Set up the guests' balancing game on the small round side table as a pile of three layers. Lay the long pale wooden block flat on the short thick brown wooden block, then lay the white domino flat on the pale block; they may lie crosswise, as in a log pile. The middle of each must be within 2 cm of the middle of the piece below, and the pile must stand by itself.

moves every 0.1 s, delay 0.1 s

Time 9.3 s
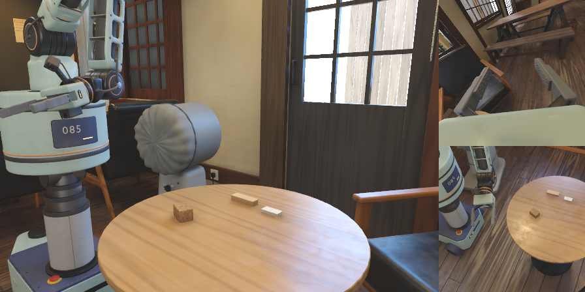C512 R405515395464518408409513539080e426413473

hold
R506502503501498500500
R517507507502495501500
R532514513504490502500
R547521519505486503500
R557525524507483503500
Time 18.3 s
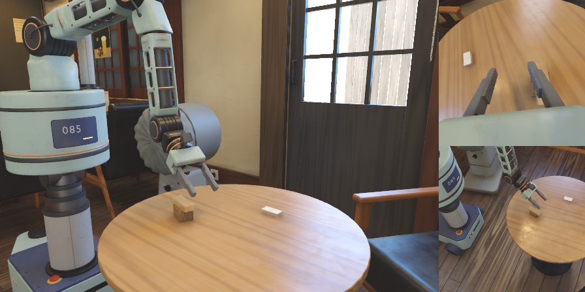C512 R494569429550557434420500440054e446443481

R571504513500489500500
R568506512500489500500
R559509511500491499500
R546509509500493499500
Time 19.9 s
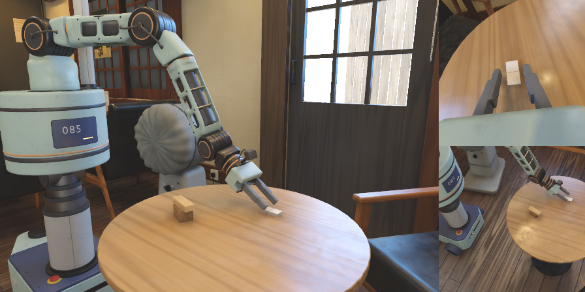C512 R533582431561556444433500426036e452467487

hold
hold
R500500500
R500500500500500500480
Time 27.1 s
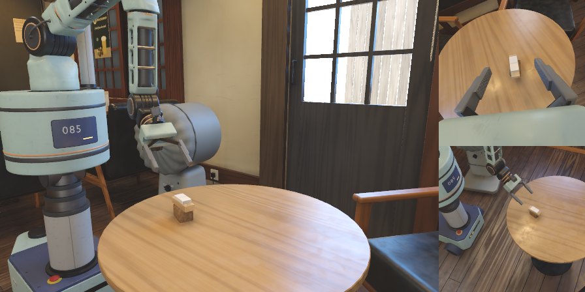C512 R471554437544556430415500447080e441426482

hold
hold
hold
hold
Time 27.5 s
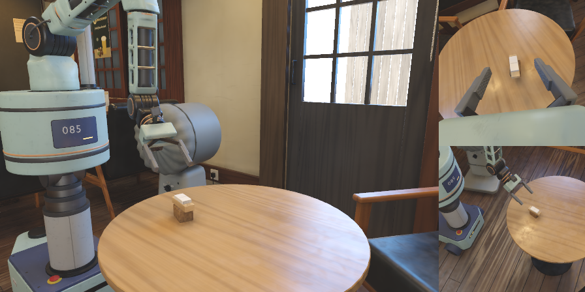C512 R471554437544556430415500447080e441426482

hold
hold
hold
hold
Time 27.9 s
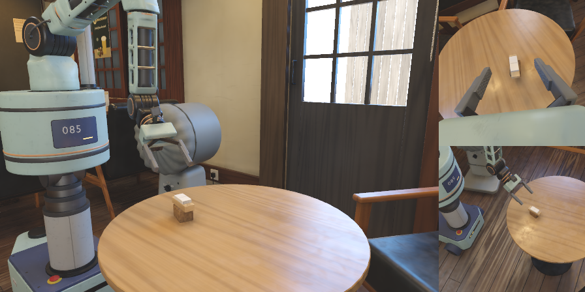C512 R471554437544556430415500447080e441426482

done
